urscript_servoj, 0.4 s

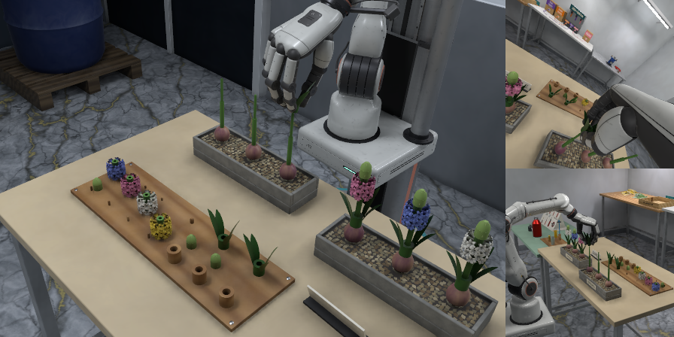R joints -30 -23 115 -47 64 28, 489 156 251, 11 -2 -99, 99 -10 11, 13, tips 21 48 176, 30 82 178, 6 82 178, -18 77 173, -39 79 155. Torso joints 339. Base. Camera 1207 818 764, -55 -60 -58, -75 66 3
servoj([-0.5189, -0.4065, 2.0110, -0.8192, 1.1138, 0.4886])
rq_move(231)
set_thumb([0.021, 0.048, 0.176])
set_index([0.030, 0.082, 0.178])
set_middle([0.006, 0.082, 0.178])
set_ring([-0.018, 0.077, 0.173])
set_little([-0.039, 0.079, 0.155])
set_torso([0.339])
set_base([0.000, 0.000, 0.0000])

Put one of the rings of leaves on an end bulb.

servoj([-0.5175, -0.4076, 2.0893, -0.8190, 1.0352, 0.5580])
rq_move(255)
set_thumb([0.023, 0.054, 0.175])
set_index([0.029, 0.078, 0.177])
set_middle([0.006, 0.080, 0.177])
set_base([0.000, 0.000, 0.0001])
